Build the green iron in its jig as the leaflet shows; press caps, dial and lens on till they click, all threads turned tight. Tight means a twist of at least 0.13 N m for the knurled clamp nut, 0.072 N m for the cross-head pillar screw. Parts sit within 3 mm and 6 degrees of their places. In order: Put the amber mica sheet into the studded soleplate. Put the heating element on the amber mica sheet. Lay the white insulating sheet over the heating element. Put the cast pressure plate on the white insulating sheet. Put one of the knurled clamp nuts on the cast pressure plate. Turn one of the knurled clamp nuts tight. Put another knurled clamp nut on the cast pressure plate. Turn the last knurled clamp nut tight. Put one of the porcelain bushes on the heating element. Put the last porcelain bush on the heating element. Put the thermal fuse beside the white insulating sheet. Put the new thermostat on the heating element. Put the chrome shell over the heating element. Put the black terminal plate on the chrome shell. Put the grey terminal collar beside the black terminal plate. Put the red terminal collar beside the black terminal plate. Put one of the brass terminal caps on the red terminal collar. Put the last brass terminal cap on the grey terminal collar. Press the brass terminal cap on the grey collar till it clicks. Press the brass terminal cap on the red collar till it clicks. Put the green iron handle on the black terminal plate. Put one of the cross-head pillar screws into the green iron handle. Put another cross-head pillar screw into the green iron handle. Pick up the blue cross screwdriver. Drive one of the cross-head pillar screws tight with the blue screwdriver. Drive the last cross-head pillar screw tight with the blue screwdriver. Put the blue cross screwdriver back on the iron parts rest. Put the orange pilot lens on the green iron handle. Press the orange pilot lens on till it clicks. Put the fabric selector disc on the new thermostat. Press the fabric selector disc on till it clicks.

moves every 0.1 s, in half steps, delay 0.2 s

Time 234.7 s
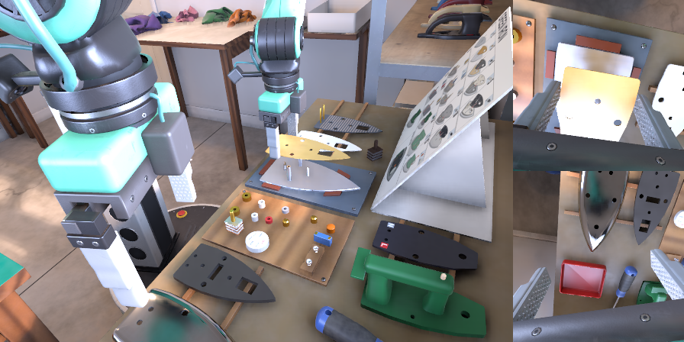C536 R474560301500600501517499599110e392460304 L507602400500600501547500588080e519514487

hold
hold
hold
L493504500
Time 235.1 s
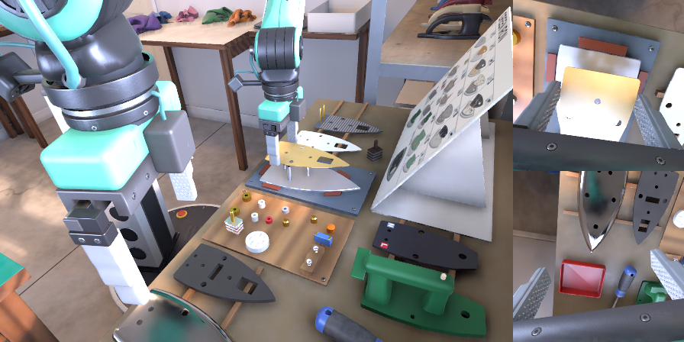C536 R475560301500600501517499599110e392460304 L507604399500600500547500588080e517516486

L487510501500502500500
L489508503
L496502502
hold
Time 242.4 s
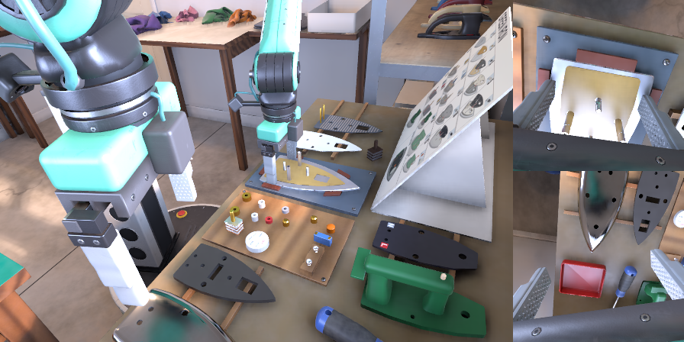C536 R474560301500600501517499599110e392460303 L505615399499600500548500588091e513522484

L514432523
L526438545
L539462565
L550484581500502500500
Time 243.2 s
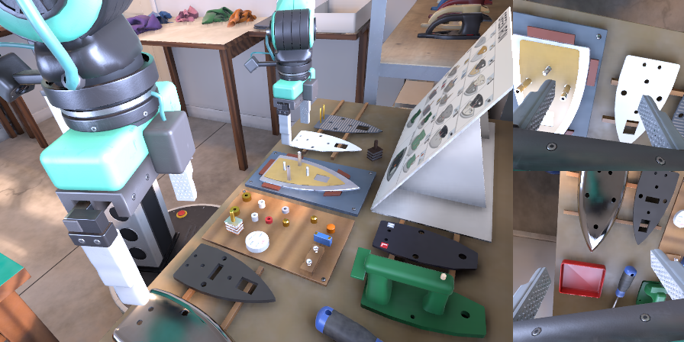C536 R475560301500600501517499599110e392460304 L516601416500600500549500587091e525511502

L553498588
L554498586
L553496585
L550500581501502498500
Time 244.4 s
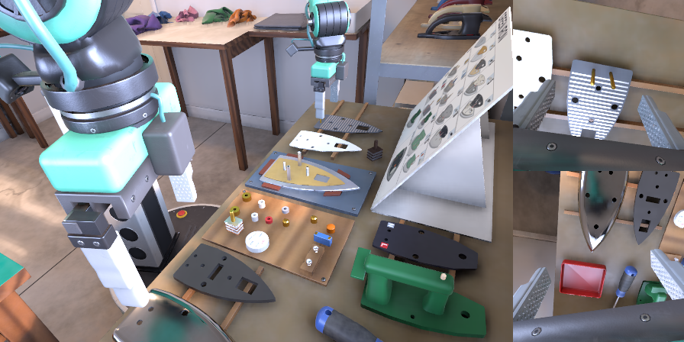C536 R474560301500600501517499599110e392460304 L538606450500600500550500586091e528508532

L504550500501502498500
L504540500
L502524501498502499500
L499506502
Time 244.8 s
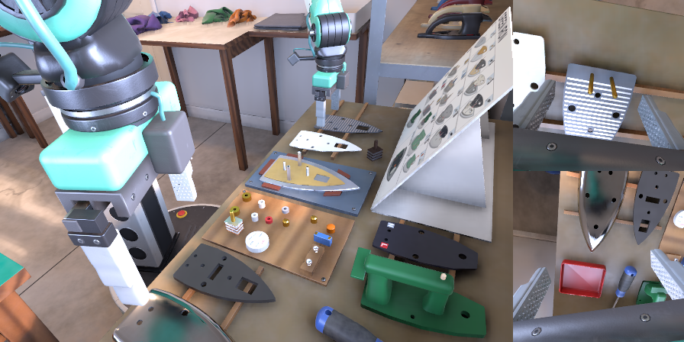C536 R474560301500600501517499599110e392460304 L539613449500600500551500586091e526512530

hold
hold
L499502502500500500484
hold
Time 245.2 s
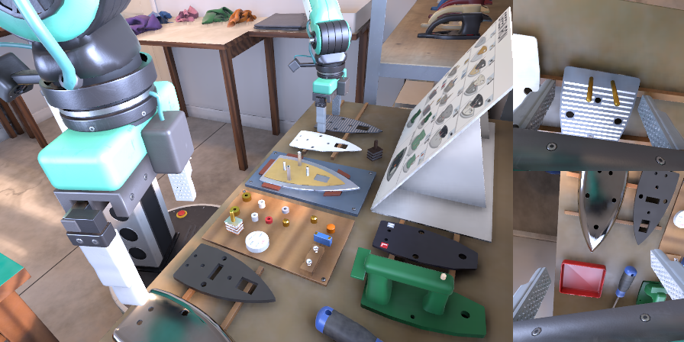C536 R474560301500600501517499599110e392460303 L539616449500600500552500585091e526514529

hold
hold
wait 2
L498472503
L496444500
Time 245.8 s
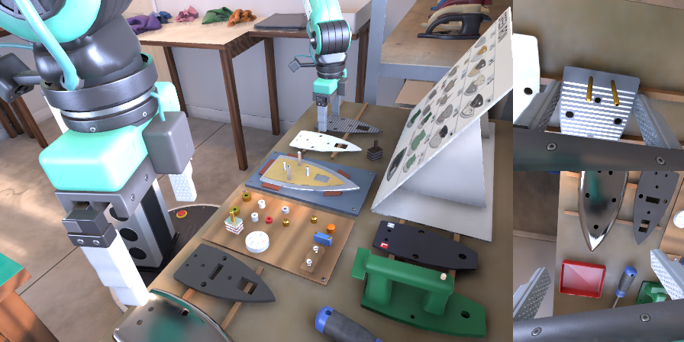C536 R474560301500600501517499599110e392461303 L540616449500600500552500585080e526514529

L487428483
L471434463
L456456442500498500500
L447480426
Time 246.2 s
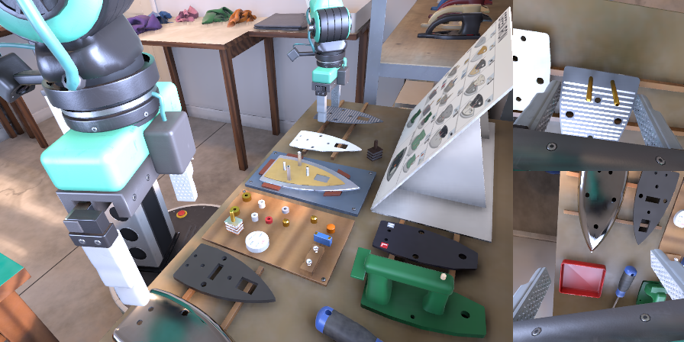C536 R475560301500600501517499599110e392460304 L539607448500600500552500585080e527509530

L441494418
L441494418500498500500
L440494419
L441494420
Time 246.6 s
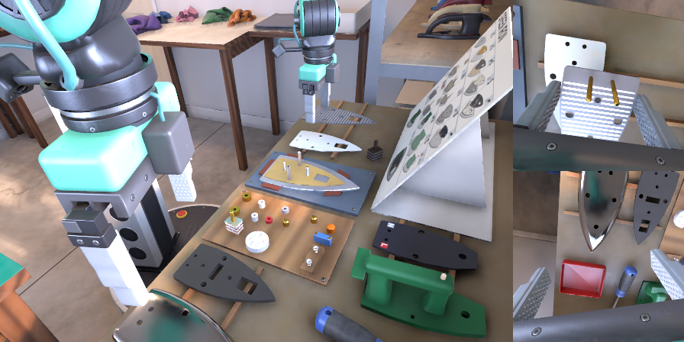C536 R474560301500600501517499599110e392460304 L529601433500600500551500586080e528508518

L441494420498498499500
L442494419
L442494419
L444498424499498502500
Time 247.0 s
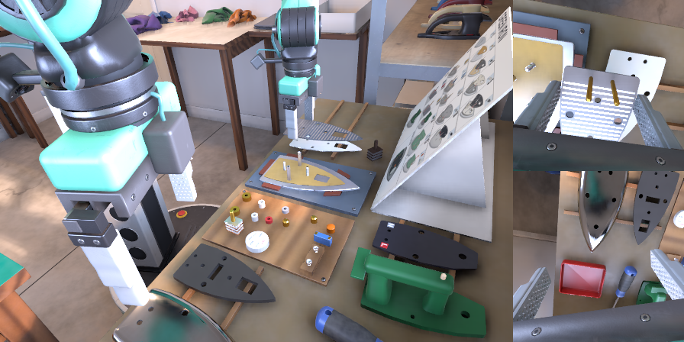C536 R474560301500600501517499599110e392460304 L516601415500600500550500587080e524511502

L461516449
L478532474
L494528494
hold
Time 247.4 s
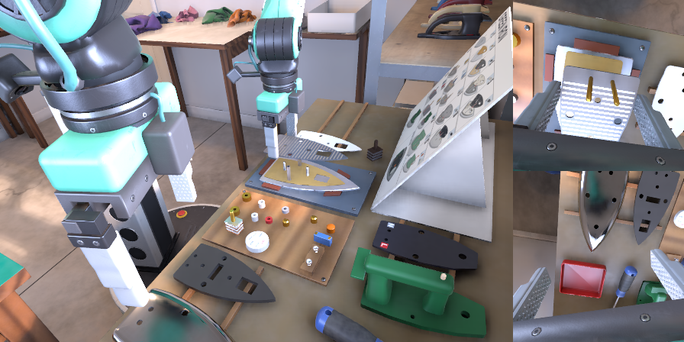C536 R474560301500600501517499599110e392460304 L506601400500600500549500587080e518514487

hold
hold
hold
L496502502
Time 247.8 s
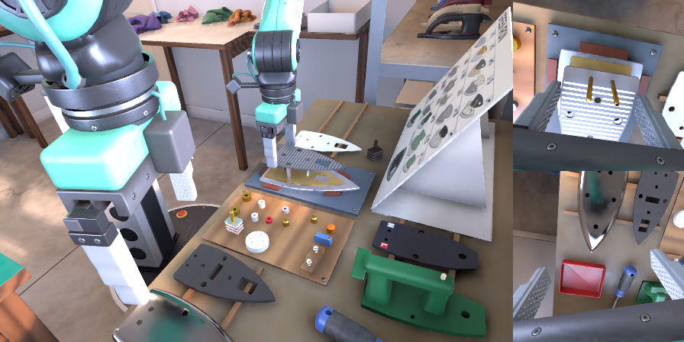C536 R475560301500600501517499599110e392460304 L505605399500600500549500587080e517516486

L498506503
L498506503
L499504502
hold
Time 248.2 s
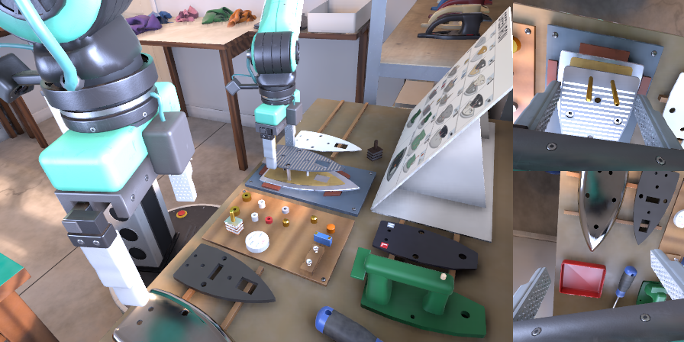C536 R474560301500600501517499599110e392460304 L505606399500600500549500587080e516517485

hold
hold
L499508502
L499518502
L498522503500502500500
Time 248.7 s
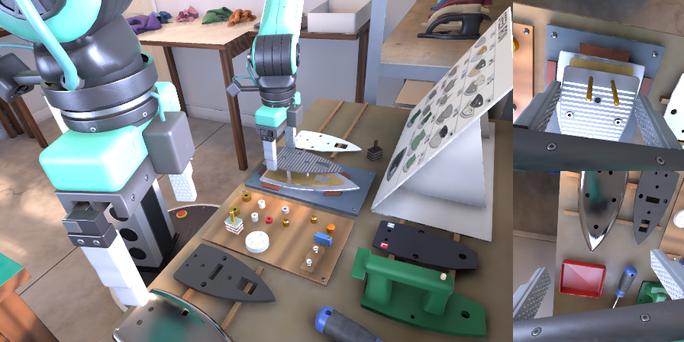C536 R474560301500600501517499599110e392460303 L505607399500600500549500587080e516517485

L498520503
L499522502
L499522502
L499512502
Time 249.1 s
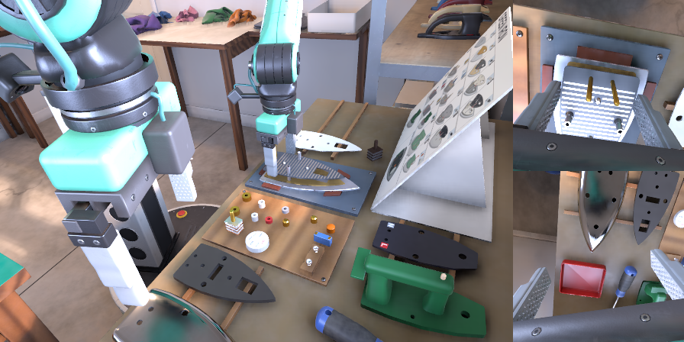C536 R474560301500600501517499599110e392460304 L505611399499600500550500587080e515520485

L499502502
hold
hold
L499498502500500500511
hold
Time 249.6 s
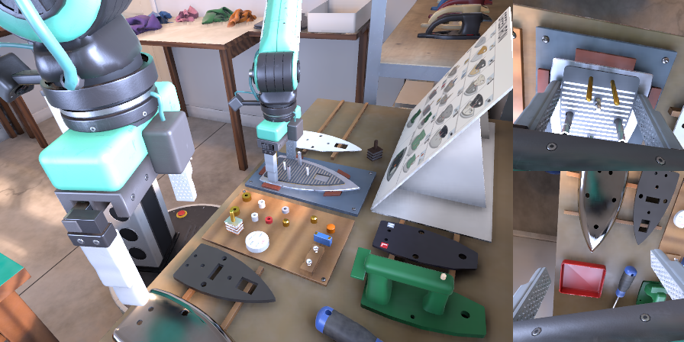C536 R474560301500600501517499599110e392460304 L505614399500600500550500587080e513521484

hold
L498498503
L498484503
L499458502
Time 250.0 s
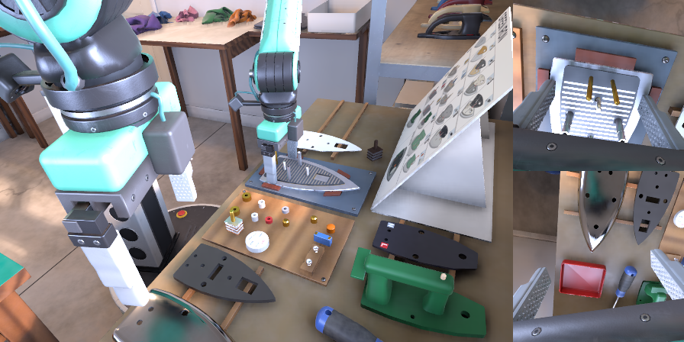C536 R474560301500600501517499599110e392461303 L505615399500600500550500587091e513521484

L504436509
L510426525
L522440547
L533468571500498500500
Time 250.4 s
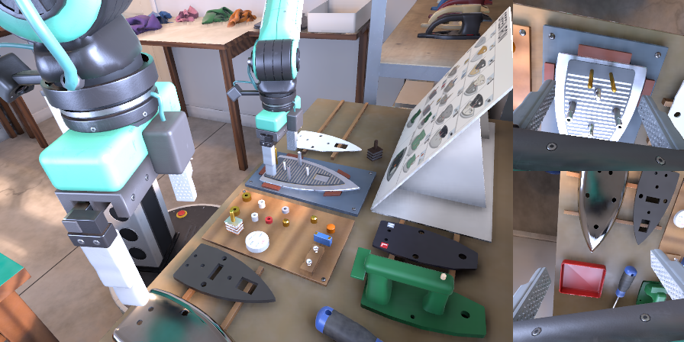C536 R474560301500600501517499599110e392460304 L505607399500600500550500587091e516517485

L538492586
L541498589500498500500
L542500588
L542502588
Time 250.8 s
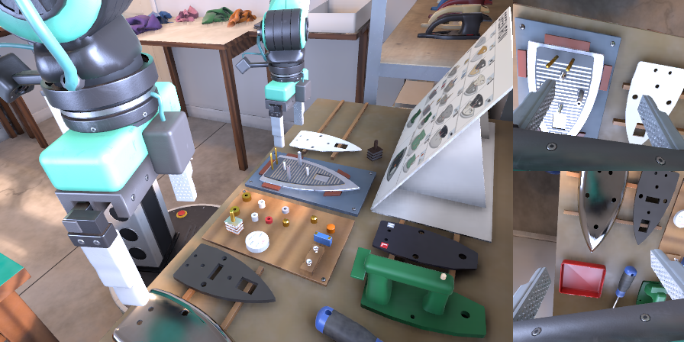C536 R474560301500600501517499599110e392460304 L512599412500600500549500587091e524511499

L528516568500498500500
L514536537
L503538511
L499522502
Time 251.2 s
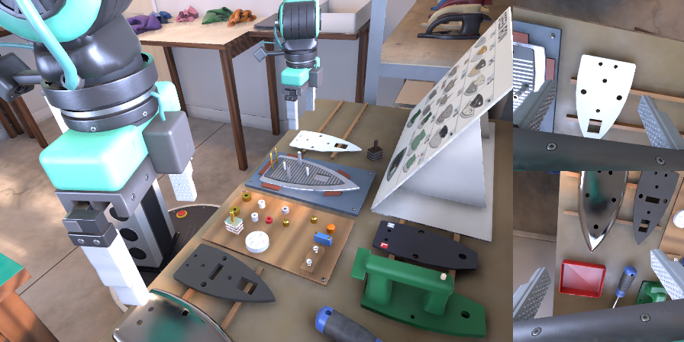C536 R474560301500600501517499599110e392460304 L520601429500600500548500588091e527509515

hold
hold
hold
L502520501501502498500
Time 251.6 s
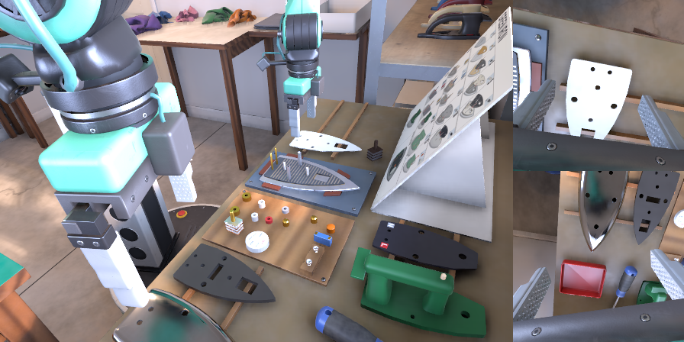C536 R474560301500600501517499599110e392460304 L521606430500600500548500588091e526512515

L503542499
L501548498500502500500
L502538501
L499522502
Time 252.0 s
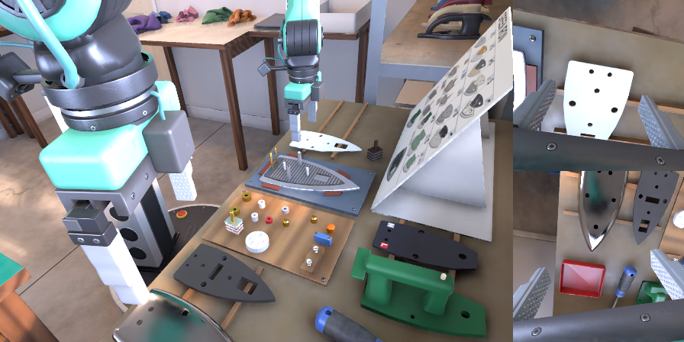C536 R474560301500600501517499599110e392460304 L521611430500600501549499587091e525514513

hold
hold
hold
L499498502498500499486
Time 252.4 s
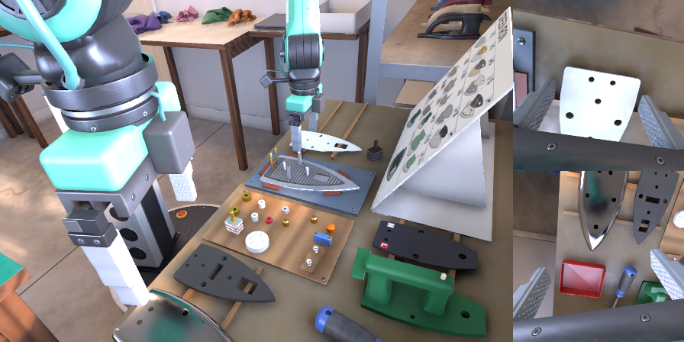C536 R474560301500600501517499599110e392460304 L521616430500600500549500587091e524517512

hold
hold
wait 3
L499472502
L499442502
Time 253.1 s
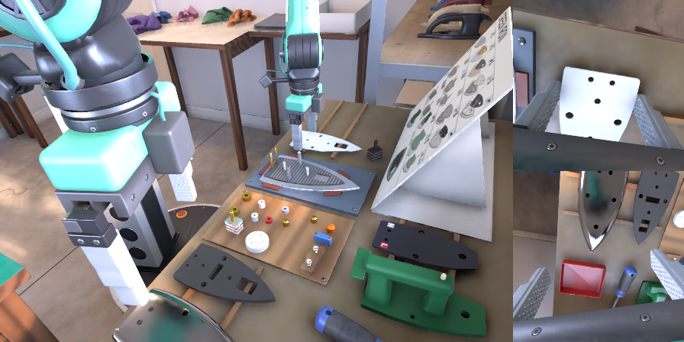C536 R474560301500600501517499599110e392460303 L521616430501600500549500587080e524517513

L495420492
L485420479
L471440453
L459468429
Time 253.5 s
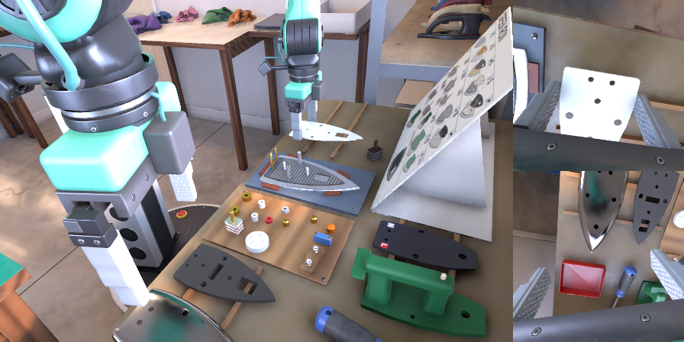C536 R474560301500600501517499599110e392460303 L521606429501600499549500587080e526512514

L452486418502502501500
L453492416
L452494415
L455496422
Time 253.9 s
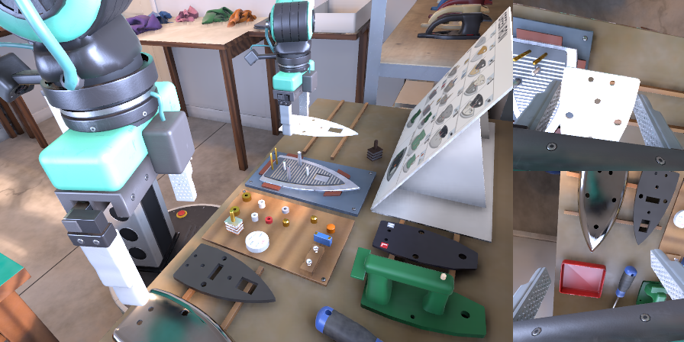C536 R474560301500600501517499599110e392460304 L514598416500600500549500587080e525509502

L468514449
L484532476
L496528495
L499510502
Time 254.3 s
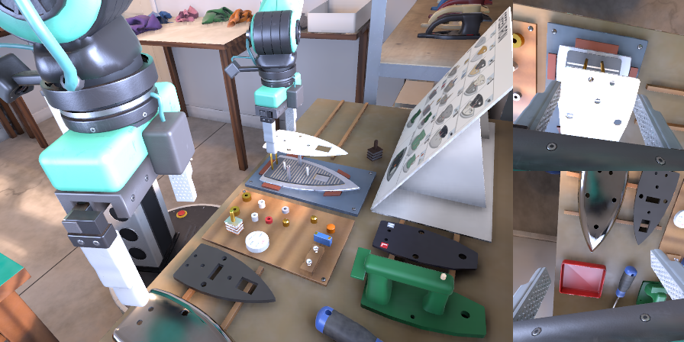C536 R474560301500600501517499599110e392460304 L505599400500600501549499587080e519512487

hold
hold
hold
L499504502
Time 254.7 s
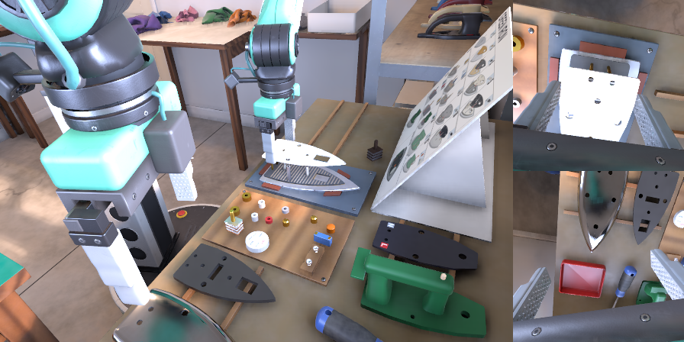C536 R475560301500600501517499599110e392460304 L505603399500600500549500587080e518514485

L499512502
L499516502
L497514501
L497512501
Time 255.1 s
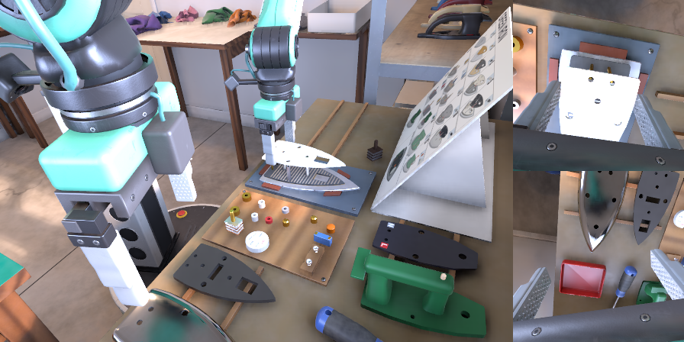C536 R474560301500600501517499599110e392460304 L505604399500600500550500587080e517515485

L499508502
L501504503
hold
hold
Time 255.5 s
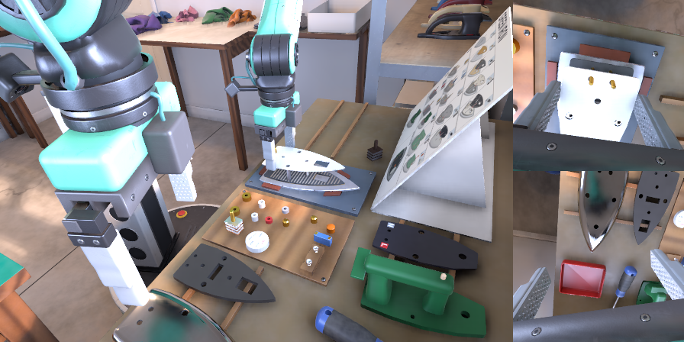C536 R474560301500600501517499599110e392460303 L505607399500600500550500587080e516516485

hold
L500498504502500504500
L500494504505500508500
L498492503505500510500
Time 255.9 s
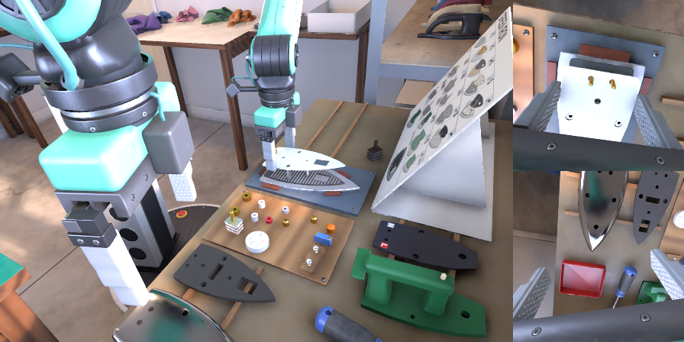C536 R474560301500600501517499599110e392461303 L505607399500600500550500587080e516517484

L498492503504500509500
L498494503503500507500
hold
hold
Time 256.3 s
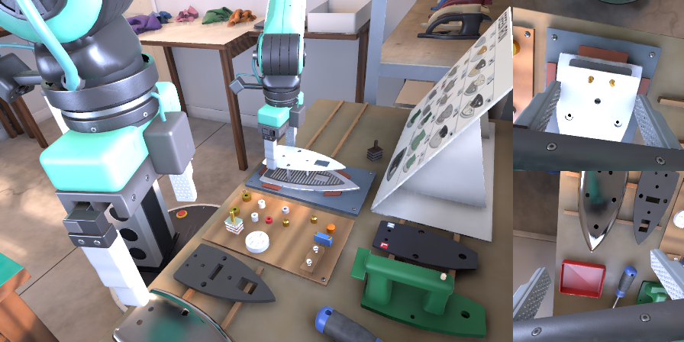C536 R474560301500600501517499599110e392460304 L505606399494600503550500587080e516517484

L499498502
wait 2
L499502502
L501506503
hold
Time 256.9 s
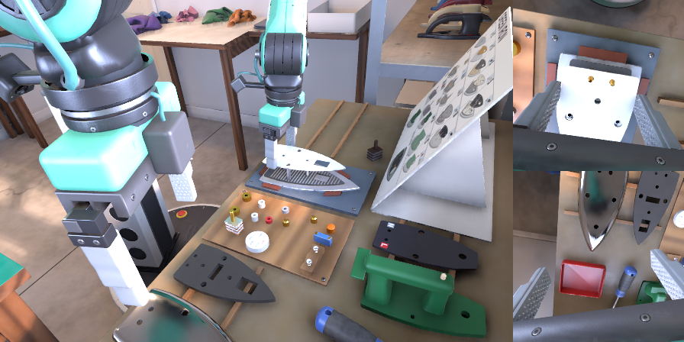C536 R474560301500600501517499599110e392460304 L505606399493600504550500587080e516517484

L499500502
hold
hold
L498506503
L498516503
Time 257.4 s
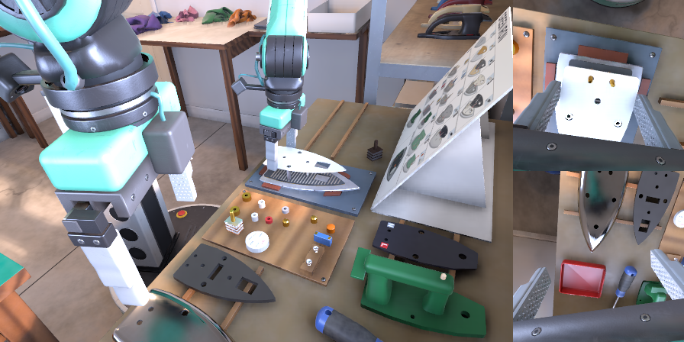C536 R474560301500600501517499599110e392460304 L505607399493600504550500587080e515518484

L499522502
L499520502
L499522502
L498520503
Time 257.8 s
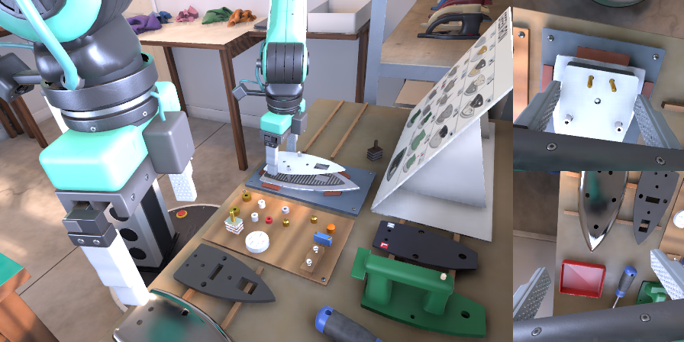C536 R474560301500600501517499599110e392460304 L505611399493600504550500587080e514519483

L499512502
L499502502
hold
hold
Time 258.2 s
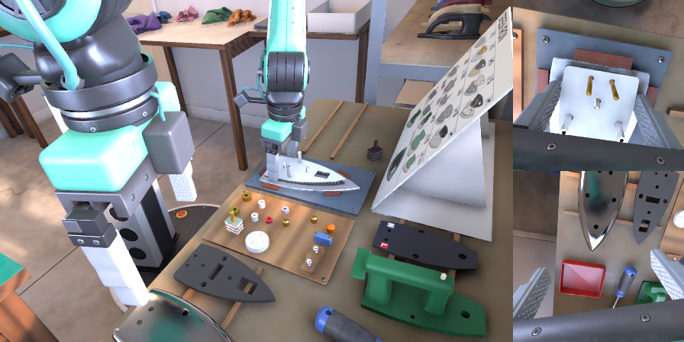C536 R474560301500600501517499599110e392460303 L505614399493600504550500587080e513521482

R499514516500504500479 L499500502500500500511
R498532534500510500500 L499494502
R499550551500514500500 L499468502
R499562561498518499500 L501438506
R498568567498520499500 L509420520e531462529
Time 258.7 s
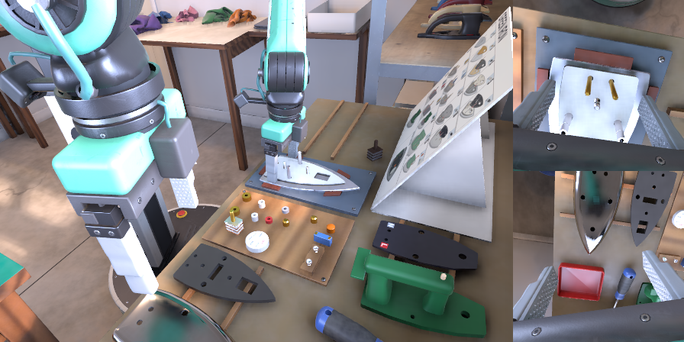C536 R474564304500600501520499598089e393463303 L505614399493600504550500587091e513521482

R497568569500522500500 L518418540499500497500e538460548
R497570572500522500500 L532428562
R498572570500522500500 L540446579499498497500
R498572567500522500500 L544454587499498497500
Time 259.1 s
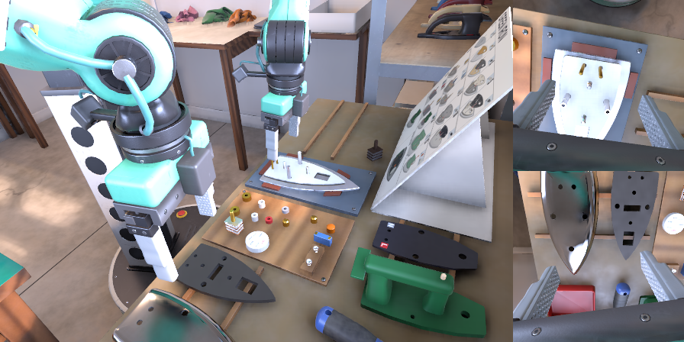C536 R474578317500600500534500594089e396473301 L507599403494600504550500587091e519514489

R498570563499520502500 L544456587498500496500
R498564541498512499500 L545456585
R498554518 L543456586499498497500
R498532503500500500500 L543454586499498497500
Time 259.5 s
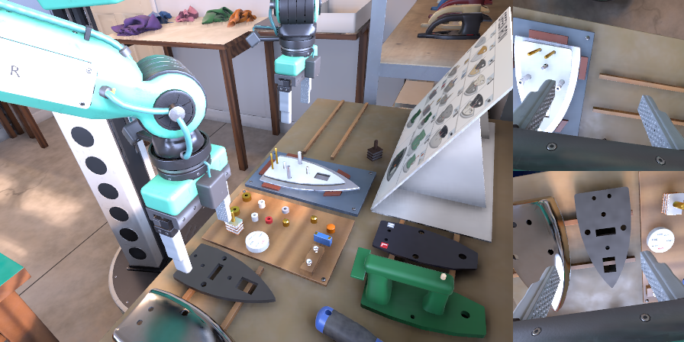C536 R474593331499600500548500587089e400490301 L516589420496600502549500587091e527505507

L544456587498498496500
L546456588
R498496503 L544458584499500497500
L536474570499500497500
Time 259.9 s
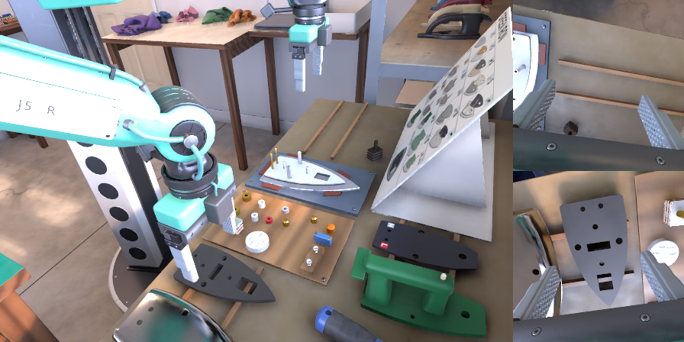C536 R474601332500600500550500587089e402497302 L526579438498600501548500588091e531497527

L526492552
L512502529
L504500512
hold
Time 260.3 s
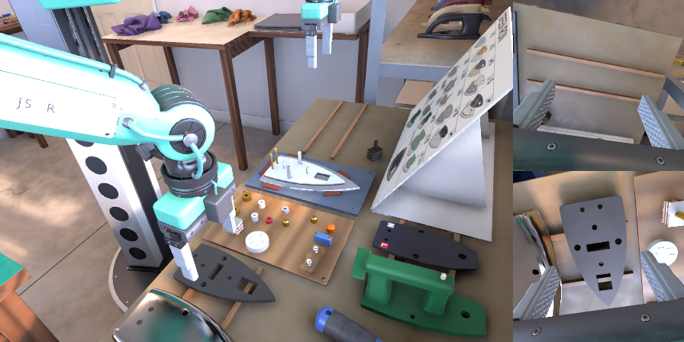C536 R474601333500600500550500587089e402496302 L534574452500600500548500588091e530493542

hold
hold
hold
R498494503
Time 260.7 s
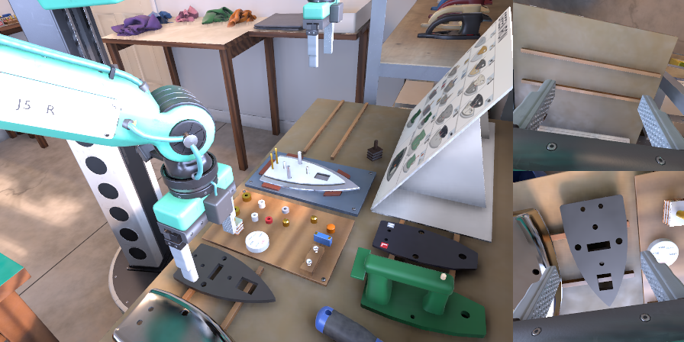C536 R474601333500600500550500587089e402496302 L535574453500600500548500588091e530492543

hold
hold
hold
R501516503
R502536501
